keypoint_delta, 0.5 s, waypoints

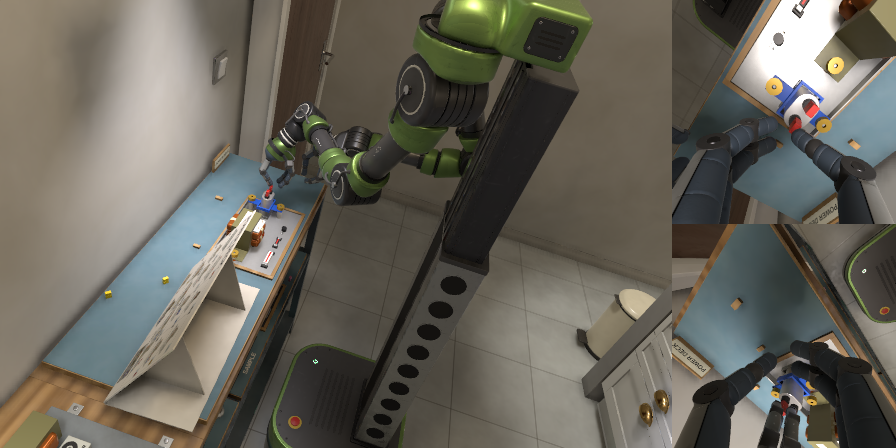R 95 879 1314, -33 94 8, 63 29 -72, 13, tips 0 -16 146, 12 15 147, -12 14 146. L -4 879 1251, 0 100 1, -95 0 -32, 14, tips 0 16 146, 12 -15 147, -12 -14 147. Base. Camera 1021, 13 62 77, 98 -21 0

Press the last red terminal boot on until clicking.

R500500499503501497497498504t500500500i500501500m500501501 L500517499506500500498500497t500500500i500500500m500501500 B500500500
